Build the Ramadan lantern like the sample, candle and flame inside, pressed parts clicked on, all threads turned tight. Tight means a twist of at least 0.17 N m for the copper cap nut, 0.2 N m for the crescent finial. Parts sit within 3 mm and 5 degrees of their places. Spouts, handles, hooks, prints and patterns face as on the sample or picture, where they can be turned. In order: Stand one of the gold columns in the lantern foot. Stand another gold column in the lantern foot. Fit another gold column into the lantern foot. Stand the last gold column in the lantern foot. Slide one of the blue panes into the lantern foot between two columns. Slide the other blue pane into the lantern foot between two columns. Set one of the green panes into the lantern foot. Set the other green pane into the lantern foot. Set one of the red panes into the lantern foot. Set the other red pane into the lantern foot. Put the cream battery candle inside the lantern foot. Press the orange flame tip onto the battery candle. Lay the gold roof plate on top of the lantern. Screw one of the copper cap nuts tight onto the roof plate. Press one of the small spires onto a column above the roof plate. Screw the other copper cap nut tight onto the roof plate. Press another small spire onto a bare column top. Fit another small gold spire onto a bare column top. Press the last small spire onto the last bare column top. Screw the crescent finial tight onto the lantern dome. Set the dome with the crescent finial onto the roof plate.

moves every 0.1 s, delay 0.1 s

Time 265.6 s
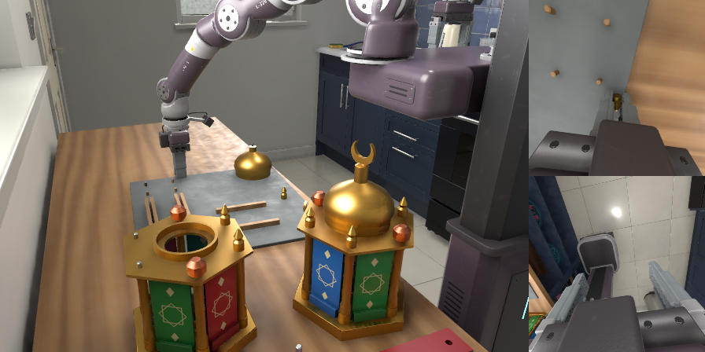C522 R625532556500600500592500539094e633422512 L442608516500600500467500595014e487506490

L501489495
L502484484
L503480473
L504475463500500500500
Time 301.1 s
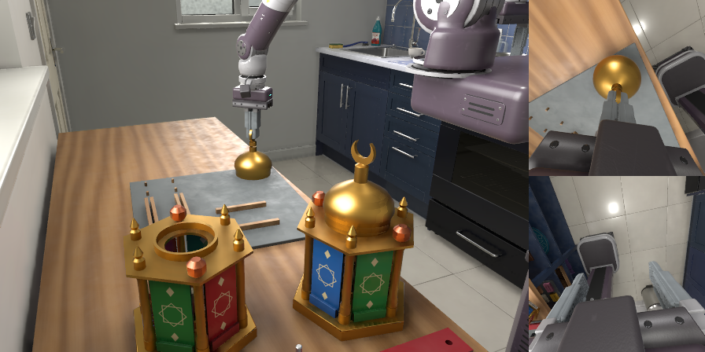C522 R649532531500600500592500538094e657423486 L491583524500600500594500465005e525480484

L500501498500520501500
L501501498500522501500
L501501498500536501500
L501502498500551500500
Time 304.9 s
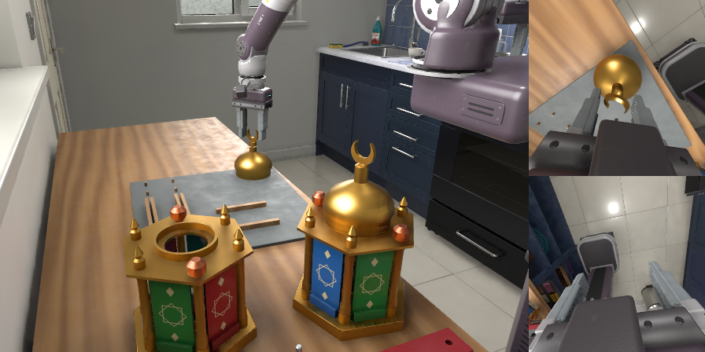C522 R649532531500600500592500538094e657423485 L491584523500600500594500466048e525480484

L501499499500440500500
L501499499500442499500
L500499499501451500500
L500499499501461500500
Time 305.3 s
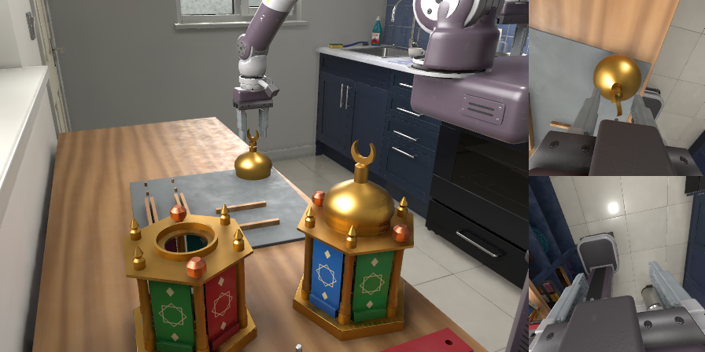C522 R649532531500600500592500538094e657423485 L491584523500600500586500550048e525480484

L501499499500477500500
L501499499500491500500
hold
hold
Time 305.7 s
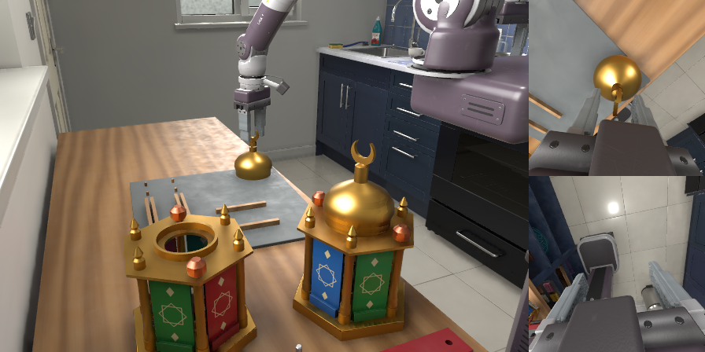C522 R649532531500600500592500538094e657423485 L491584523500600500561500579048e525480484

L501499499500500500460
L501499499500500500460
L501499499500500500464
hold
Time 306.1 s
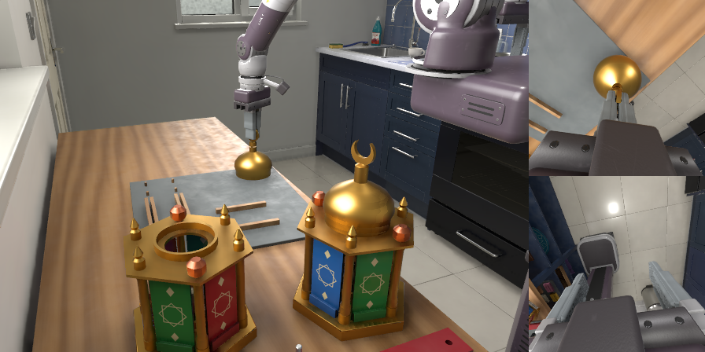C522 R649532531500600500592500538094e657423485 L491584523500600500561500579005e525480484

hold
hold
L501499499500505500500
L501502499500518500500
L500503500500533500500
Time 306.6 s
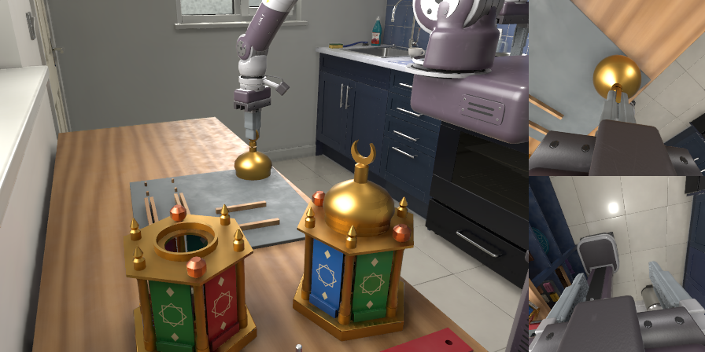C522 R649532531500600500592500538094e657423485 L491584523500600500566500575005e525480484

L500503500500547500500
L500503500500556500500
L500503499499559500500
L501503499499560500500
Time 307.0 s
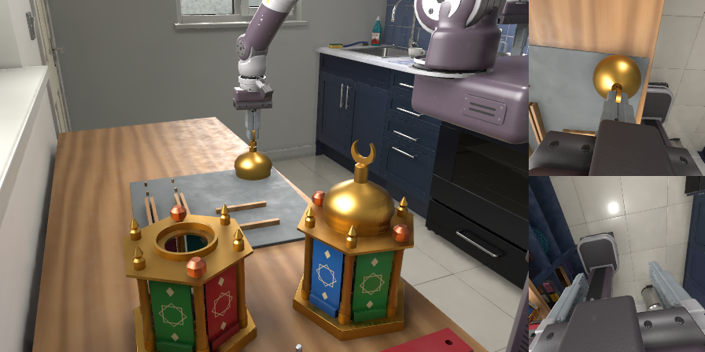C522 R649532531500600500592500538094e657423486 L491584523500600500599500513005e525481484

L501503499499560500500
L501504499499561501500
L501504499499560501500
L501504499499554501500
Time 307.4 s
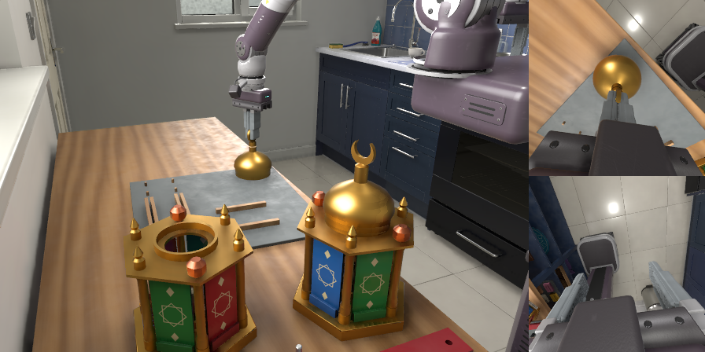C522 R649532531500600500592500538094e657423486 L490584524500600500580500440005e525481484

L501504499500538501500
L501504499500526501500
L501504498499521501500
L501504498500520501500
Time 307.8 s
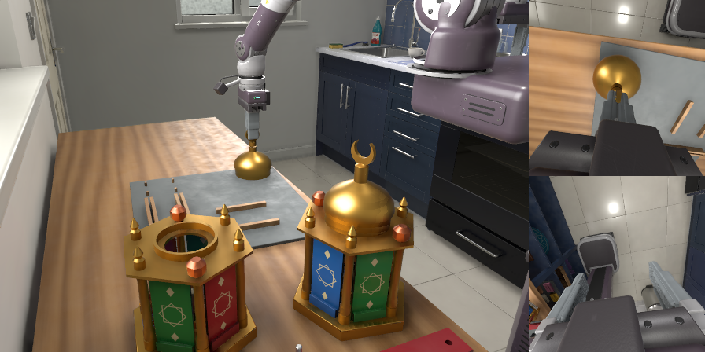C522 R649532531500600500592500538094e657423486 L490584524501600500528500404005e525481484

L501504498500520501500
L501504498500527501500
L501504498500542501500
L501504498500550502500
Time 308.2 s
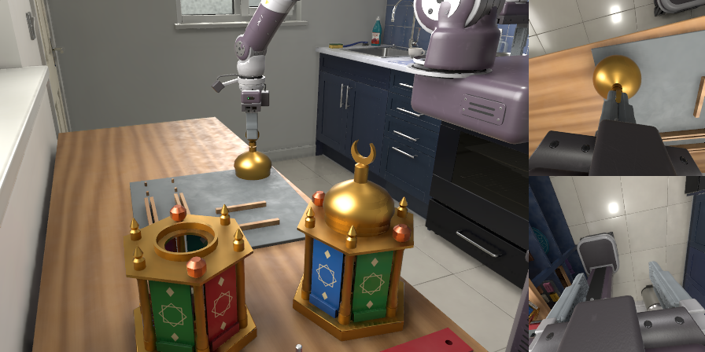C522 R649532531500600500592500538094e657423486 L490584524501600500491500400005e524481484

L501504498500545502500
L501504499500532501500
L501504499500516501500
hold
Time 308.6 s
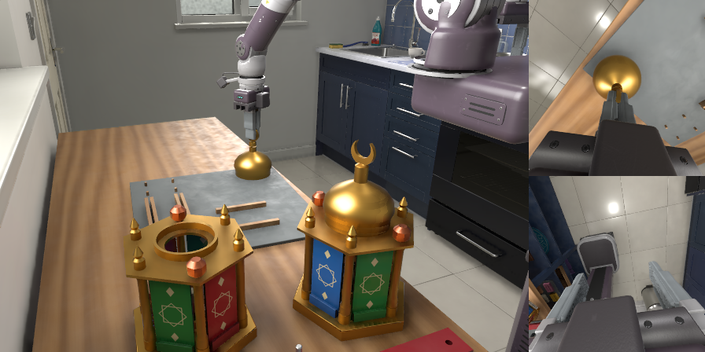C522 R649532531500600500592500538094e657423486 L490584524501600500439500421005e525481484

hold
L500499499500500500500
hold
hold
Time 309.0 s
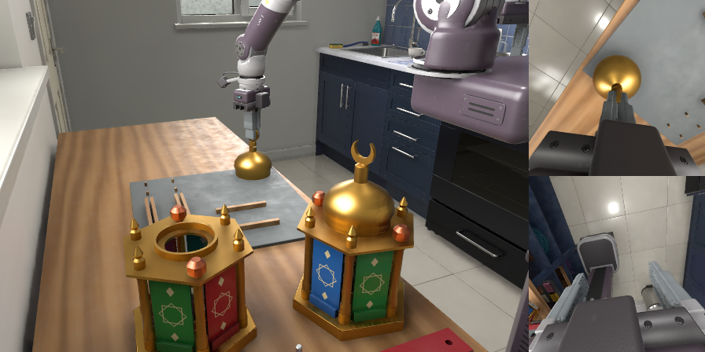C522 R649532531500600500592500538094e657423486 L490584524501600500437500422005e525481484

hold
L501499500500500501540
L501499500500500501540
L501499499500500500540
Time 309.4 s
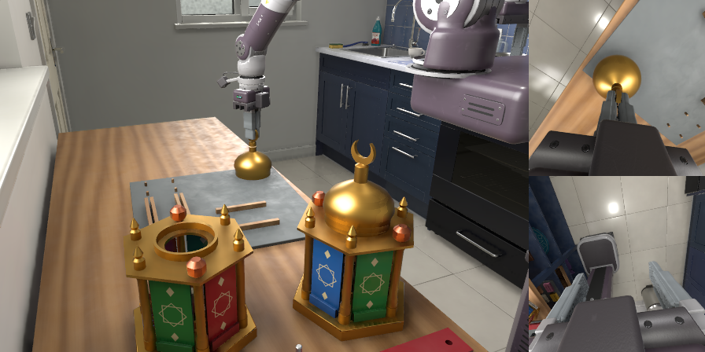C522 R649532531500600500592500538094e657423485 L490584524501600499437500422023e525481484

L500499499
hold
L501499499501491501500
L501499498501478501500
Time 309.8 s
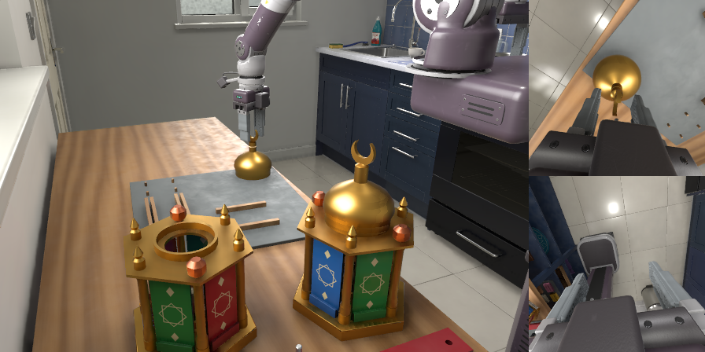C522 R649532531500600500592500538094e657423485 L490584524501600499439500421047e525481484

L502499498500464500500
L501499499500450500500
L501499500500443500500
L501499499501441500500
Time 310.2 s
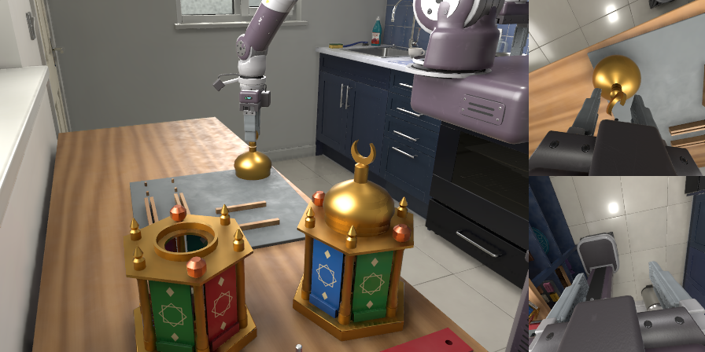C522 R649532531500600500592500538094e657423485 L490584524500600500494500400047e525481484

L501499499501440500500
L501499499500440500500
L501499499500441500500
L501499499500441500500
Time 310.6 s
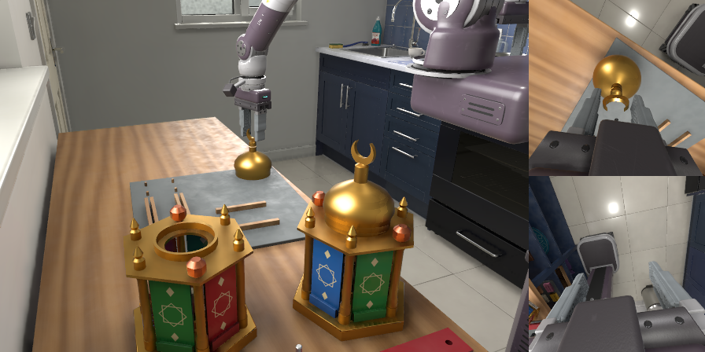C522 R649532531500600500592500538094e657423485 L491584524500600500574500433047e525480484

L501499499500442500500
L500499499501441500500
L500499499501441500500
L501499499501441499500
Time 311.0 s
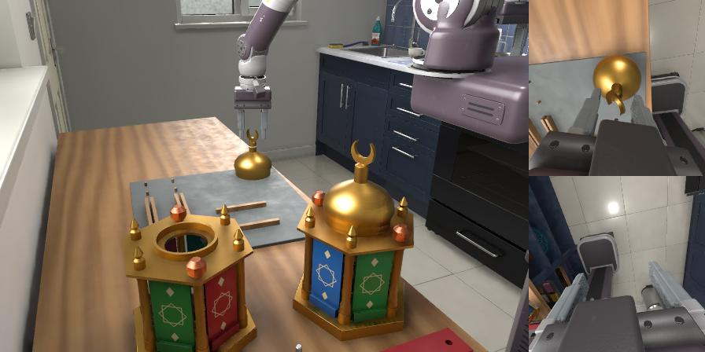C522 R649532531500600500592500538094e657423485 L491584524499600500599501514047e525480484

L501499499500447499500
L501499499500458500500
L501499499500474500500
L501499499500489500500
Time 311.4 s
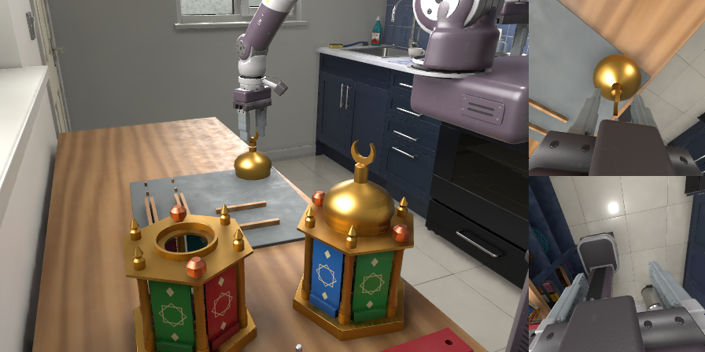C522 R649532531500600500592500538094e657423485 L491584523500600500566500575047e525481484

hold
hold
L500499499501501500460
L500499499501500500460
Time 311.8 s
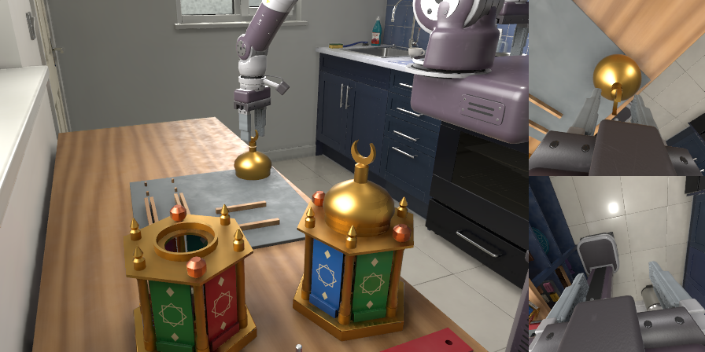C522 R649532531500600500592500538094e657423485 L491584523500600500563500578047e525481484

L501499499500500500462
hold
hold
hold
L501500500500503500500
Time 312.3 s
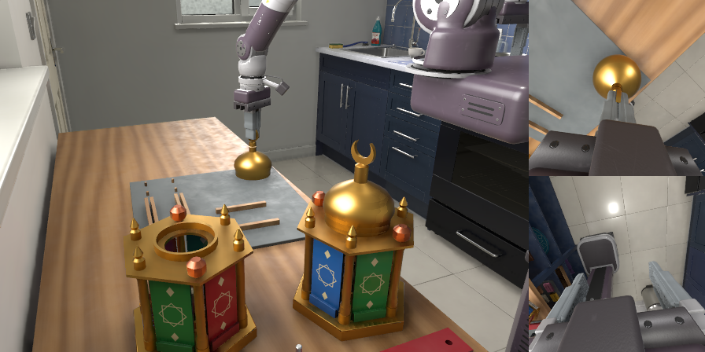C522 R649532531500600500592500538094e657423485 L491584523500600500563500578005e525480484

L501502500500515500500
L501503499500529500500
L501504499500544500500
L501504499499551500500
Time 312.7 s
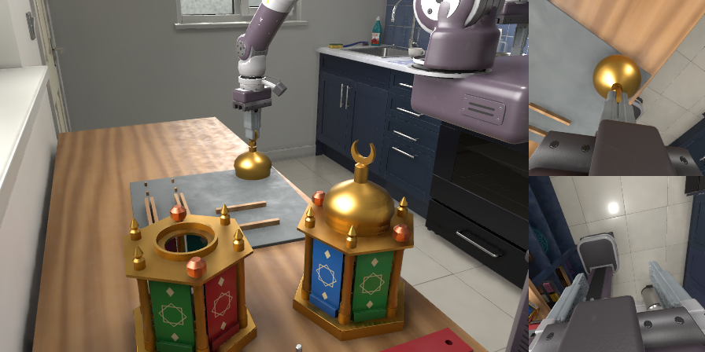C522 R649532531500600500592500538094e657423486 L490584524500600500578500562005e525481484

L501504499499541500500
L501504499500527500500
L501504499500521501500
L501504499499520501500
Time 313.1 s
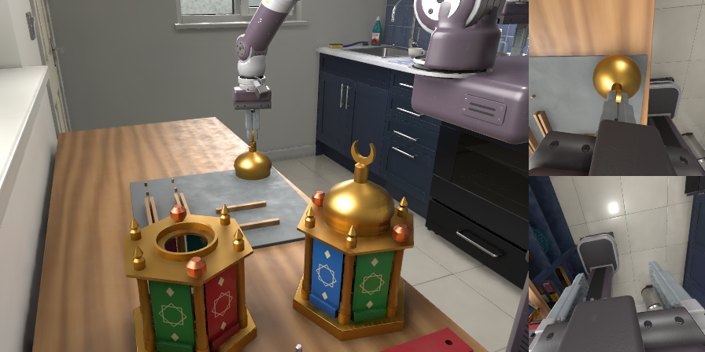C522 R649532531500600500592500538094e657423486 L490584524500600500599500512005e525481484

L501504499499521500500
L501504499500524500500
L502504499499538501500
L502504499499552501500
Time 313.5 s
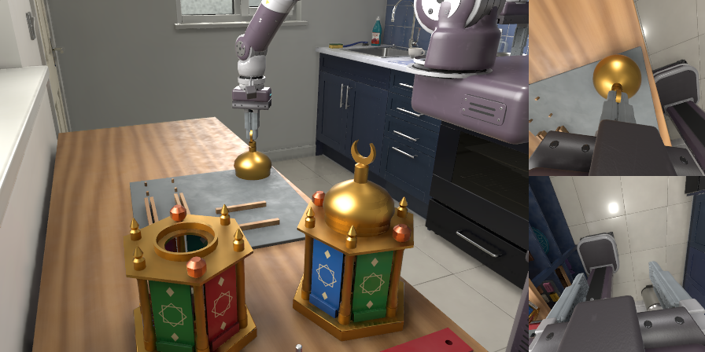C522 R649532531500600500592500538094e657423486 L490584524500600501597500477005e525481484

L502504498499559501500
L501504498499560500500
L501504498499559501500
L502504498500555501500
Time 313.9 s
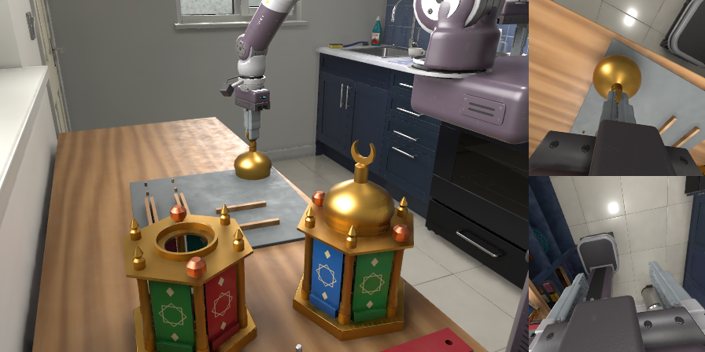C522 R649532531500600500592500538094e657423486 L490584524500600500549500413005e525481484

L502504498499542501500
L502504498499528501500
L501504498500521501500
L501504498500520501500
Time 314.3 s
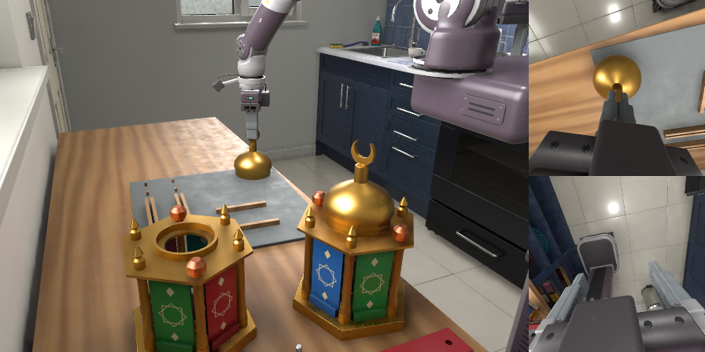C522 R649532531500600500592500538094e657423486 L490584524500600500489500401005e525481484

L501504498500520501500
L501504498500522501500
L501504498500526501500
L501505498500527501500
